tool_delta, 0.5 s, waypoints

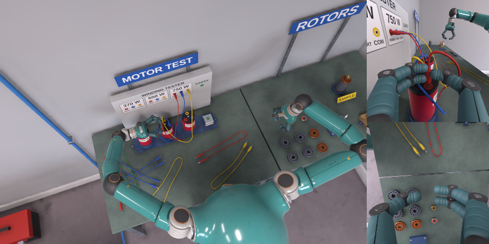R 409 1355 624, -22 98 3, -30 -10 95, 22, tips 0 -20 129, 12 19 130, -12 19 131. L -178 1367 637, 95 6 31, 31 1 -95, 4, tips 0 12 130, 12 -8 130, -12 -9 131. Base. Camera 1548, -5 90 43, 100 5 0

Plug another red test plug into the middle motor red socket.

R501500500t500500500i500501500m500500500 L493501500500500501496t500485490i500511493m500514492 B500500500
